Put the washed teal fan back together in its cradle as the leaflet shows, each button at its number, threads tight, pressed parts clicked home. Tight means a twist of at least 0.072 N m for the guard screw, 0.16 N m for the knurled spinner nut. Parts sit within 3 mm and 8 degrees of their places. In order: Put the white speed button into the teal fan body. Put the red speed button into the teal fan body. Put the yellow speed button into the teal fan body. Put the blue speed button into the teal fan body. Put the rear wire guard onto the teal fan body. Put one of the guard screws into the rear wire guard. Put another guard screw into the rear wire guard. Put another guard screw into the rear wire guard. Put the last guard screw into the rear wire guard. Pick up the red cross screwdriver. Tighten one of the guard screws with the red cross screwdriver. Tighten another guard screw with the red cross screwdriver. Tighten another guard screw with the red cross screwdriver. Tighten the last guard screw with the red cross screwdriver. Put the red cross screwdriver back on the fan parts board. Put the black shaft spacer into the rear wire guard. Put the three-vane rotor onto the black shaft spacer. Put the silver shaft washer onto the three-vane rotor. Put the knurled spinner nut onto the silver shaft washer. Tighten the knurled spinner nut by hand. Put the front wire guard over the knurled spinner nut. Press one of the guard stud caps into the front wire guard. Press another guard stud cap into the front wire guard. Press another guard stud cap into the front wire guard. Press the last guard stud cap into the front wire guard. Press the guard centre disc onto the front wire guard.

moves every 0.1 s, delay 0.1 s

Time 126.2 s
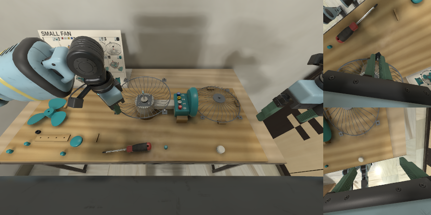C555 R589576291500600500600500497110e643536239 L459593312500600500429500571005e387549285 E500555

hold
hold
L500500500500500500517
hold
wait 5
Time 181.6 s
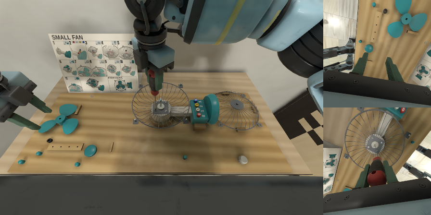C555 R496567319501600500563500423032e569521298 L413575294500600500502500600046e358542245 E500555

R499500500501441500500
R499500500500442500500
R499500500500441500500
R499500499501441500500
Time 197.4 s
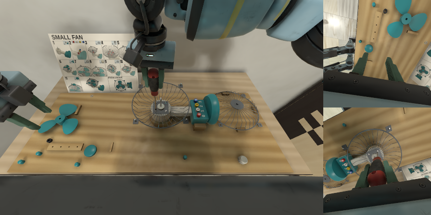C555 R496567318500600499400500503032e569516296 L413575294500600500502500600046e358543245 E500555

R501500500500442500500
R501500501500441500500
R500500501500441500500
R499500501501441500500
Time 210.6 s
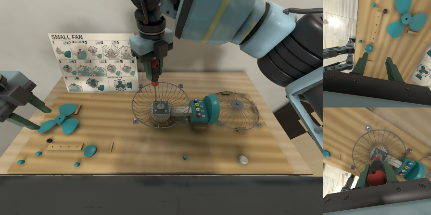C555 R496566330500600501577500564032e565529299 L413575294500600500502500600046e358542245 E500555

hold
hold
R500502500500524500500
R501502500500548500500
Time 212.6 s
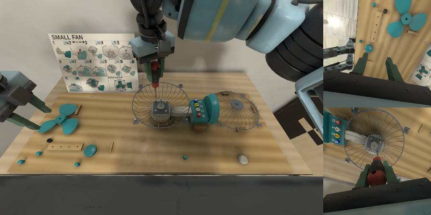C555 R496568330500600499410500457032e566524299 L413575294500600500502500600046e358543245 E500555

R499502499499560500500
R499503500499560500500
R499503500499559500500
R499503500499555500500
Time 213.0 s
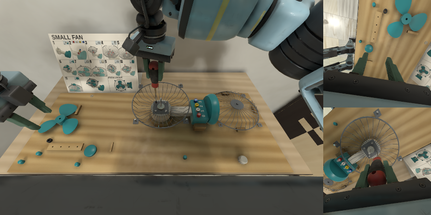C555 R496568329499600499409500542032e566523298 L413575294500600500502500600046e358543245 E500555

R500503500500535500500
hold
hold
hold
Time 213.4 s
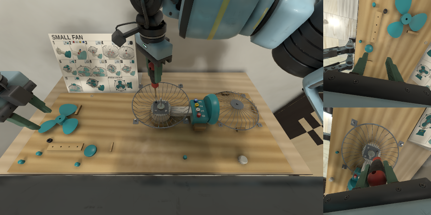C555 R496568329499600500442499582032e566521298 L413575294500600500502500600046e358543245 E500555

R500499500
R500495500499497500500
R500495500500476500500
R500497500500454500500
R501499499500444500500
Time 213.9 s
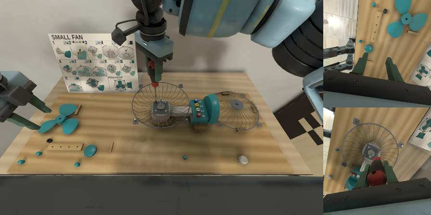C555 R496567329499600499438500578032e566521298 L413575294500600500502500600046e358543245 E500555

R501499500501442500500
R501500500501441500500
R501500500501441500500
R501500501500441500500
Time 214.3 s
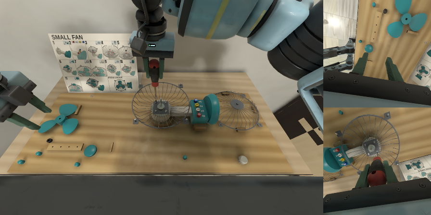C555 R496567329500600499400500496032e565524299 L413575294500600500502500600046e358543245 E500555

R501500501500442500500
R500500501500441500500
R500500501501441500500
R500500501501441500500
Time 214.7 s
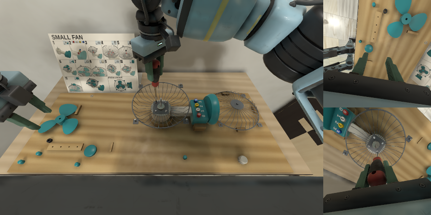C555 R497567330501600499439499421032e565526299 L413575294500600500502500600046e358543245 E500555

R500500500500441500500
R500500501500442500500
R500500501501441500500
R499500500501441500500
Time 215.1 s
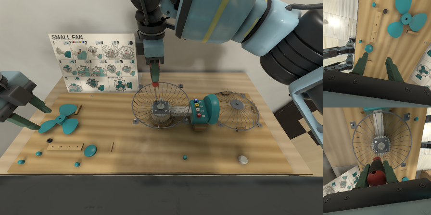C555 R497567330501600500521500402032e565527299 L413575294500600500502500600046e358543245 E500555

R499499500500441500500
R499499501500442500500
R499500501500441500500
R499500500501441500500e501500500
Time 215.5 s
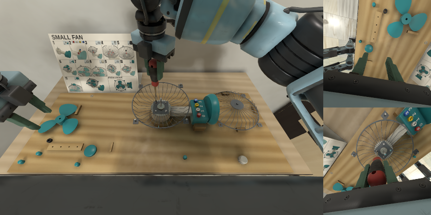C555 R496567330500600501588500453032e565528299 L413575294500600500502500600046e358543245 E500555

R499500499501441500500
R500499499501441499500
R499500499500445499500
R499503500500465500500
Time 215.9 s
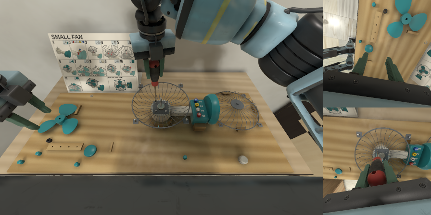C555 R496567330500600501596500527032e565528299 L413575294500600500502500600046e358542245 E500555

R500506500500487500500
hold
hold
R500501500
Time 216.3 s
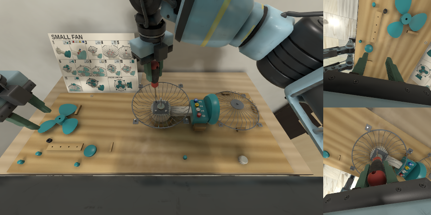C555 R496568330499600501577500564032e565529300 L413575294500600500502500600046e358542245 E500555

hold
R500501500500504500500
R500501500500524500500
R501502501499546500500
R501502501499557500500
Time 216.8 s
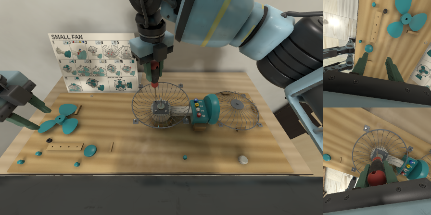C555 R496568330500600501585500553032e565529300 L413575294500600500502500600046e358542245 E500555

R501502500500559500500
R501502500500559500500
R501503500499559500500
R501503500499559500500
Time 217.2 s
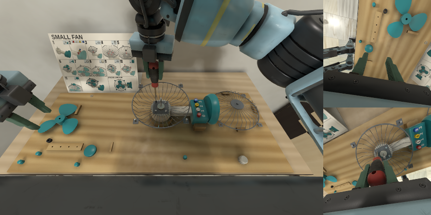C555 R496568330500600501596500470032e565529300 L413575294500600500502500600046e358542245 E500555

R501503499500559500500e500495500
R501503499499559500500
R501503500499560500500
R501503499499559500500
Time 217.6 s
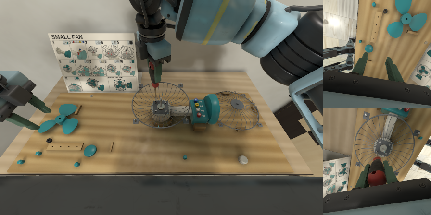C555 R496568330501600501549500413032e565527299 L413575294500600500502500600046e358542245 E500555

R500503499499559500500
R500503499499559500500
R500503499499559500500
R500503499499559500500
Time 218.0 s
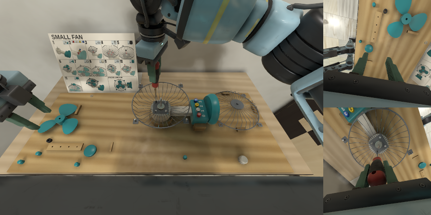C555 R496568330500600500454500411032e565526299 L413575294500600500502500600046e358542245 E500555

R499503499499560500500
R499503499499559500500
R499503500499559500500
R499503500499559500500
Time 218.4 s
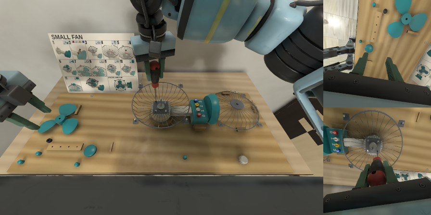C555 R496568329500600499405500468032e566525299 L413575294500600500502500600046e358542245 E500555

R499503500499559500500
R499503500499559500500
R499503500499555500500e500494499
R500503500499535500500
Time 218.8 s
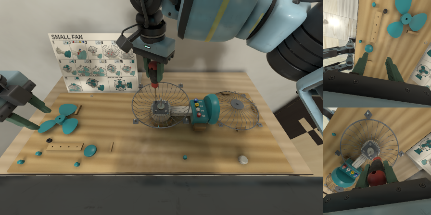C555 R496568329499600500420500561032e566524299 L413575294500600500502500600046e358542245 E500555

hold
hold
R500503500500500500500
hold
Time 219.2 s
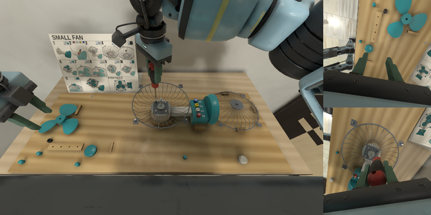C555 R496569330499600500443500582032e566523299 L413576294500600500502500600046e358543245 E500555

hold
R500499500
R500495500499496500500
R500495500500476500500
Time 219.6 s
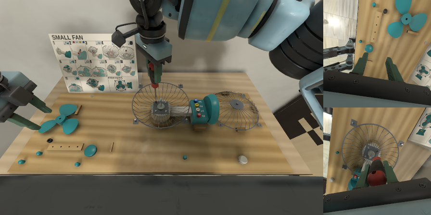C555 R496569329499600500443499582032e566523298 L413575294500600500502500600046e358543245 E500555

R500497500500454500500
R501499499500443500500
R501499500500441500500
R501500500501442500500
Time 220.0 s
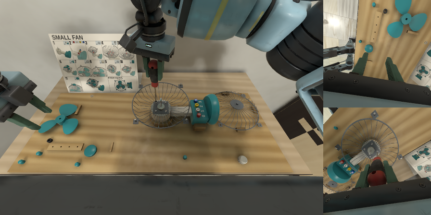C555 R496567329500600499404500528032e565524299 L413575294500600500502500600046e358543245 E500555

R501500500501441500500
R501500500500441500500
R501500501500441500500
R501500501501441500500
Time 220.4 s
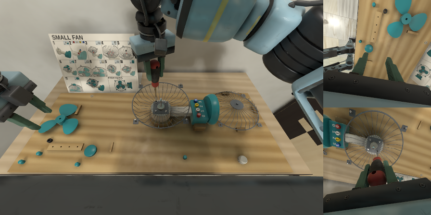C555 R496567329501600499417500445032e565526299 L413575294500600500502500600046e358543245 E500555

R501500501501442500500
R500500501500442500500
R500500501500441500500
R500500501500441500500
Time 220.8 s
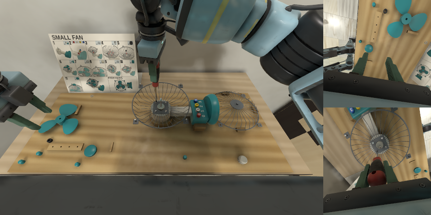C555 R497567330501600500488500401032e565527299 L413575294500600500502500600046e358543245 E500555

R500500501500441500500
R499499500500441500500
R499499500501441500500
R499500501501441500500
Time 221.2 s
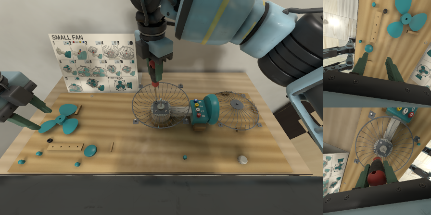C555 R496567330501600500569500427032e565528299 L413575294500600500502500600046e358543245 E500555

R499500501500441500500
R499500500500442500500
R499500499501441500500
R499500499501441500500
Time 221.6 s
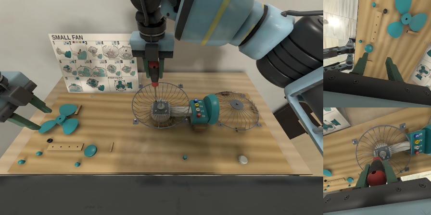C555 R496567330500600501600500506032e565529300 L413575294500600500502500600046e358543245 E500555

R499500500500445499500
R500503500500466499500
R500505500500488500500
R500504500
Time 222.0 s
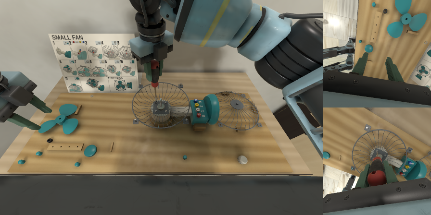C555 R496568330500600501578500563032e564530300 L413575294500600500502500600046e358543245 E500555

R500502500500500500500
R500501500
hold
R500501500500504500500
R500501500500524500500
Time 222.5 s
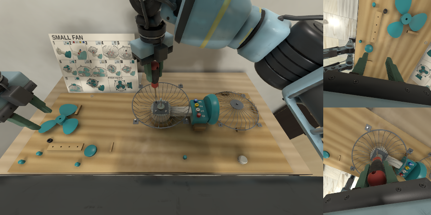C555 R496569330499600501577500564032e565531300 L413575294500600500502500600046e358543245 E500555

R501502501500546500500
R501502501500557500500
R501502500499559500500e500497500
R501502500499559500500
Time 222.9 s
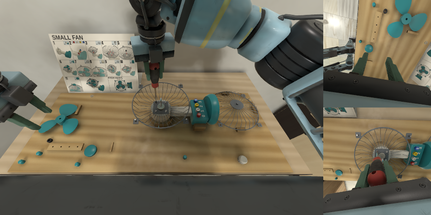C555 R496569330500600501599500514032e565531300 L413575294500600500502500600046e358543245 E500555

R501503500500559500500
R501503500500560500500
R501503500499560500500
R501503499499559500500
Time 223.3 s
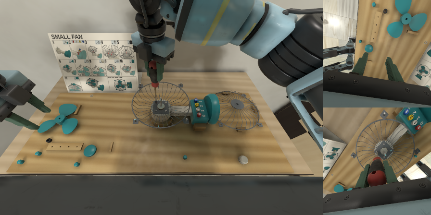C555 R496568330501600501574500433032e565528299 L413574294500600500502500600046e358542245 E500555

R501503499499559500500
R501503499499559500500
R500503499499560500500
R500503499499560500500
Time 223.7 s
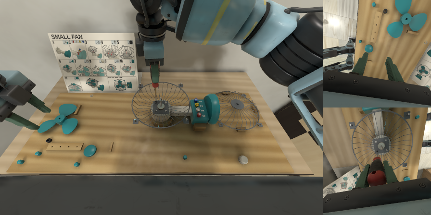C555 R497568330501600500497500400032e565528299 L413575294500600500502500600046e358542245 E500555

R500503499499560500500
R499503499499559500500
R499503499499559500500
R499503499499560500500e501495500
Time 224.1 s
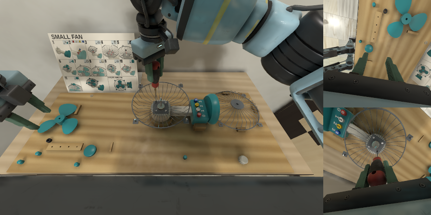C555 R496568329500600499421500438032e565527299 L413575294500600500502500600046e358542245 E500555

R499503499499560500500
R499503500499559500500
R499503500499559500500
R499503501499559500500
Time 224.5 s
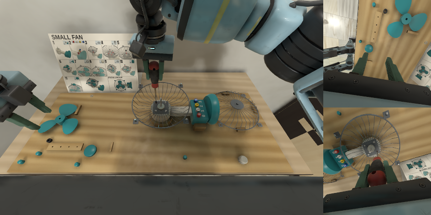C555 R496568329500600500402500521032e566525299 L413575294500600500502500600046e358543245 E500555

R499503501499556500500
R500503500499536500500
hold
hold
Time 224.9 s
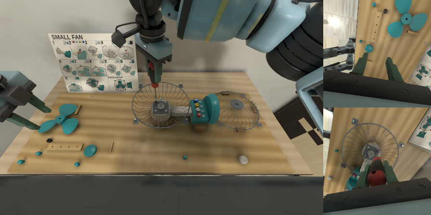C555 R496568330499600500439500579032e565524299 L413575294500600500502500600046e358543245 E500555

R500503500
R500502500
R500499500
R500495500500496500500
R501495499500476500500
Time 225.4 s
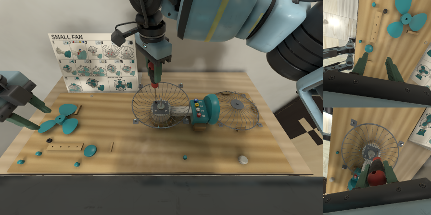C555 R496568329499600500443500582032e565524299 L413575294500600500502500600046e358542245 E500555

R501497499500454500500
R501500500500444500500
R501500500500442500500
R501500500500441500500
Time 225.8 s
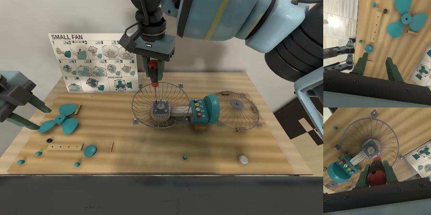C555 R496567329500600499404500529032e565525299 L413575294500600500502500600046e358542245 E500555

R501500500501441500500
R501499500501441500500
R501499500500441500500
R500500501500441500500
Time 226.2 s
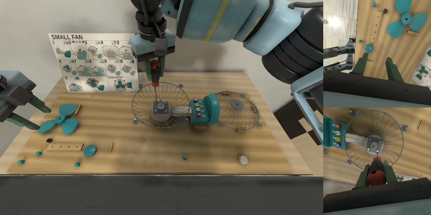C555 R496567329501600499411500454032e565526299 L413575294500600500502500600046e358542245 E500555

R500500501500441500500
R500500501500442500500
R500500501500442500500
R500500501500441500500
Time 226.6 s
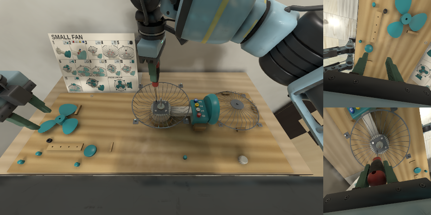C555 R497567330501600500477500403032e565527299 L413575294500600500502500600046e358542245 E500555

R500500501500441500500
R500500501500441500500
R499500501501441500500
R499500500501441500500
